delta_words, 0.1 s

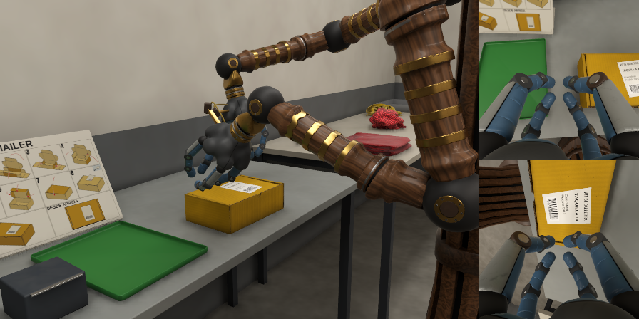R 25 296 1347, 22 96 -19, -7 20 98, 29, tips 0 -24 179, 24 0 179, 0 24 179, -24 0 179. L -105 292 1072, -56 68 47, 9 -52 85, 28, tips 0 24 179, 23 0 178, 0 -24 179, -24 0 179. Base. Camera 1255, -1 23 97, 100 2 0

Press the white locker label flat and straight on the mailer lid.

R right 34 up 13 away 28 tipright 1 close 1t500500499i501499500m500500500r500500499 L right 0 open 1t500500500i500500500m500500500r499500500 B500500500
